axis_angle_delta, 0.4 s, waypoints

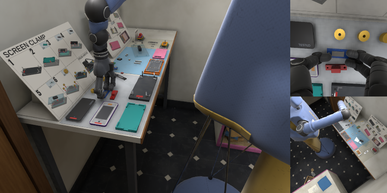R 570 226 868, -1 1 -100, 52 -86 -1, 37, tips 0 -31 159, 15 29 160, -15 29 160. Base. Camera -85 649 1366, 57 -60 -56, -72 -69 0

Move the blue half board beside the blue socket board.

position: 0.1 0.0 -0.3; thumb: 0.0 -0.1 0.0; index: 0.0 0.0 0.1; middle: 0.0 0.0 0.0
